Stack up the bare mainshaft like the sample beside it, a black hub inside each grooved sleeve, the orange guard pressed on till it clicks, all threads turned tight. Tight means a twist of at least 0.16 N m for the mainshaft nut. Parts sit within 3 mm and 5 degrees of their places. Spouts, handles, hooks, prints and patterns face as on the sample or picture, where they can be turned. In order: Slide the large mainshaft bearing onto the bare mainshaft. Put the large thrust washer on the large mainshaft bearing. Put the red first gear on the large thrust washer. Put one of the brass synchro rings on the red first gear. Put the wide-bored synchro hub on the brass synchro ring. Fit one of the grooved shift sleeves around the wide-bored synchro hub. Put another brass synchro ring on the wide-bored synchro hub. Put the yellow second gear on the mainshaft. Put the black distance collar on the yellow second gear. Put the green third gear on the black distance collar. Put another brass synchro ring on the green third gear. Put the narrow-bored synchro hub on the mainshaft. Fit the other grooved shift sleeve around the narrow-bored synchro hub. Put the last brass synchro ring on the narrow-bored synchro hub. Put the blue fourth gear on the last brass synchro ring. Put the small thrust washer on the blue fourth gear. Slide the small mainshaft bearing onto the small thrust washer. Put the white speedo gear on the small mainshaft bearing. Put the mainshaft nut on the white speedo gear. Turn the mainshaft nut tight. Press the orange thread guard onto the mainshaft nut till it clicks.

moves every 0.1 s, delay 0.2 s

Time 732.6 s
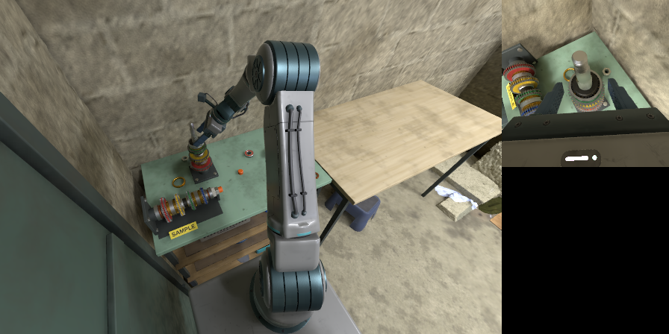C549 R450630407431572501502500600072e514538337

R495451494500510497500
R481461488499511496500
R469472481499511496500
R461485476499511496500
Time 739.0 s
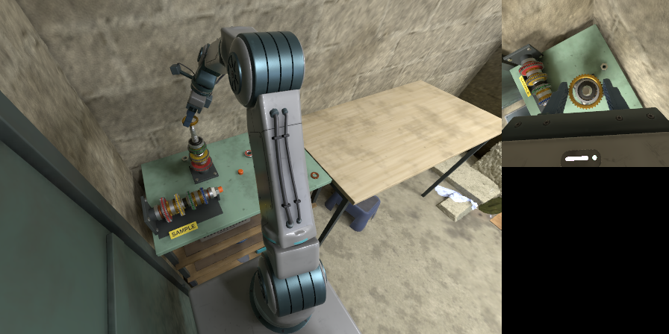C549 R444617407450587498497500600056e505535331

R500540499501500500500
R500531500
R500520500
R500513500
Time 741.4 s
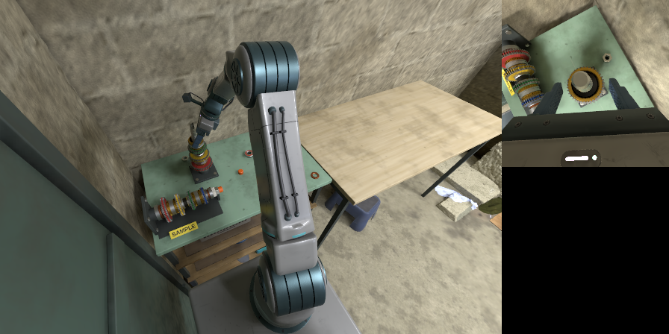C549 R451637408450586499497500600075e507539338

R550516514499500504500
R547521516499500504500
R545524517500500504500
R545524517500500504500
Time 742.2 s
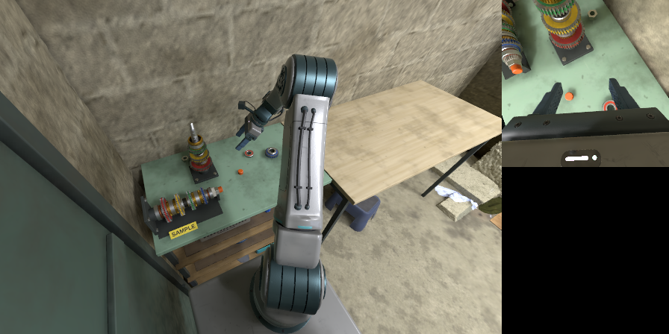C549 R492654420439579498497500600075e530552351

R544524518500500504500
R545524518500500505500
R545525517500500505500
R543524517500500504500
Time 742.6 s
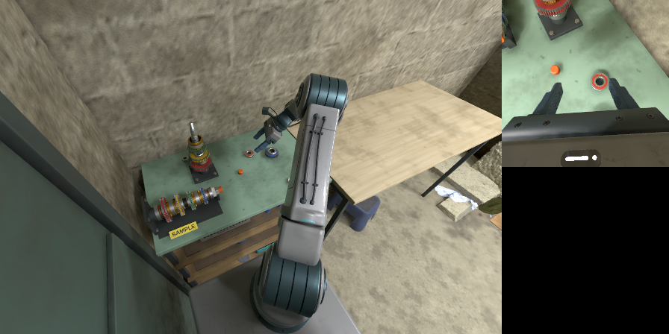C549 R511664427434575498496500600075e542566359

R536520515500500503500
R528516511500501503500
R515508505
hold
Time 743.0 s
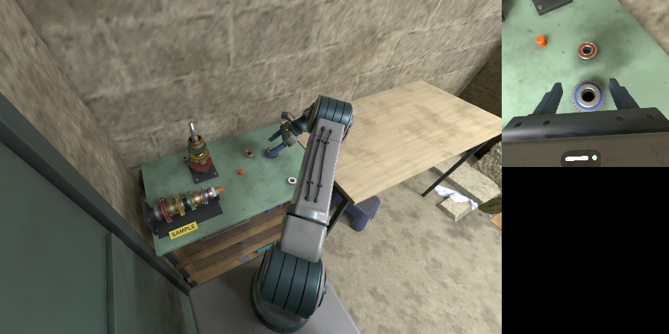C549 R527674433429571498497500600075e551582363

R499499500
hold
R499503500
R495510499
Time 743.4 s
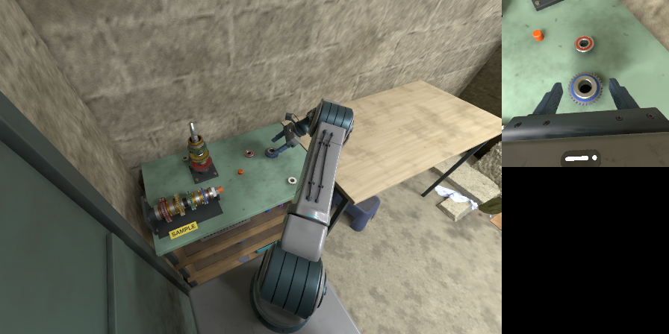C549 R528674433429571498497500600075e552583363

R492518499
R493521499
R496519499
R498510500
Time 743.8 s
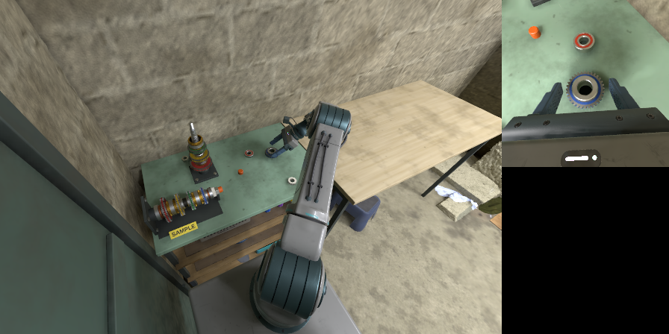C549 R526681433429571498497500600075e551587364

hold
hold
R500500499500500500460
R500500499500500500460
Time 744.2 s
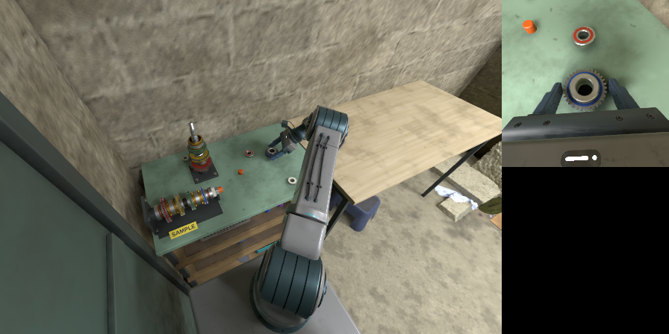C549 R525683433429571498497500600075e551589365

R500500500500500500460
R500500500500500500490
R500499500500500500490
R498491499500500500490
R494478498
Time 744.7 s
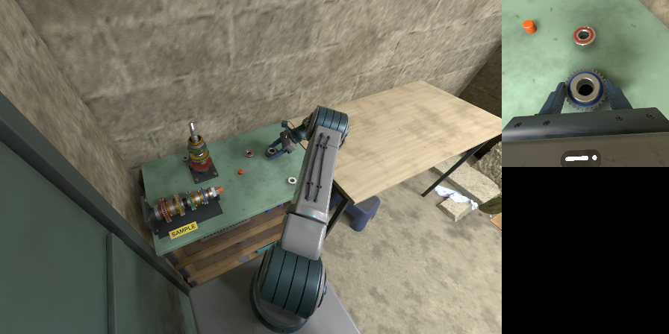C549 R525683433429571498497500600062e551589365

R485466495e495470491
R475459491e491463490
R468458489500499500500e486460487
R465460488
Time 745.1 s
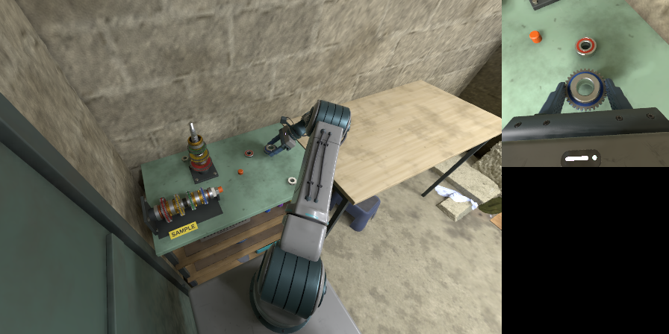C549 R521673431429571498497500600062e549577361

R465462487
R465462488
R465462487
R465462487
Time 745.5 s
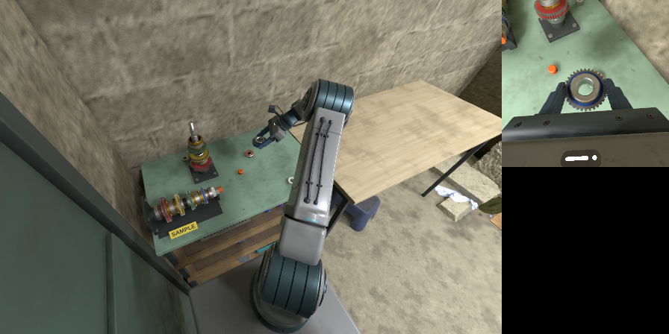C549 R506657427430571498497500600062e541561355

R465462488
R465462488
R465462488
R465462487
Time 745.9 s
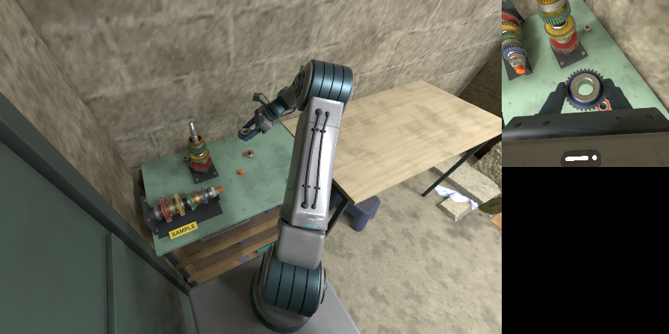C549 R490641422430571498497500600062e533549348

R465462488
R465462488
R464463487
R463465487
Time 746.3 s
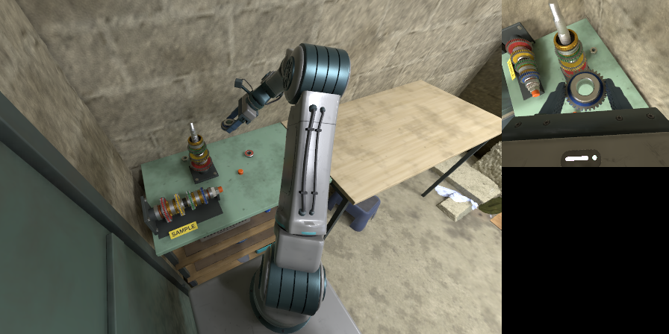C549 R475624417430571498497500600062e525540339

R460472486
R457480485
R459490485
R465498488
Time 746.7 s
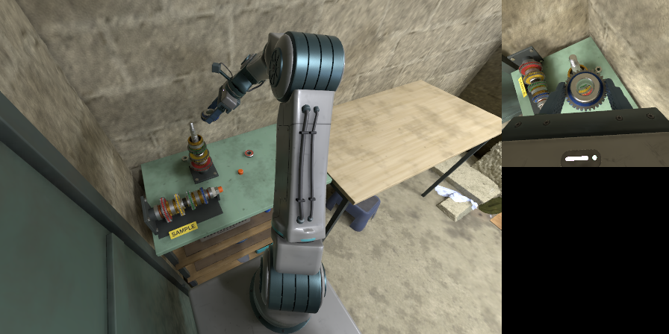C549 R458611411430571498497500600062e518534333

R478501492
R491500497
R500499500
hold
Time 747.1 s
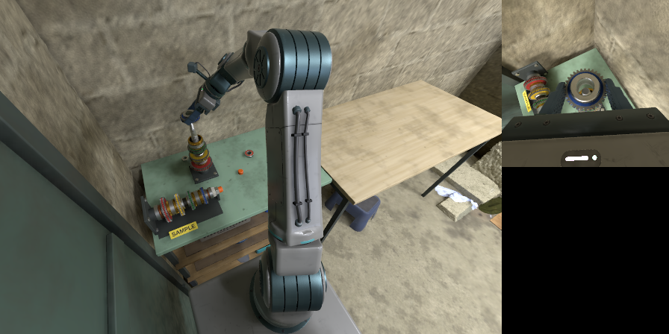C549 R445611407430571498497500600062e515534331

hold
hold
R501508499
R501519499499500501500
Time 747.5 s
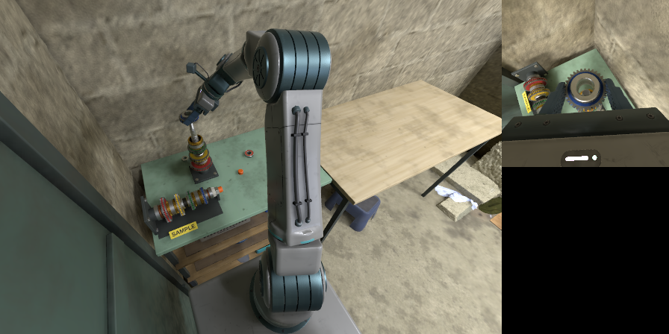C549 R445611407430571498497500600062e514534332

R501529500
R501533501
R501529499
R501523499e504508511
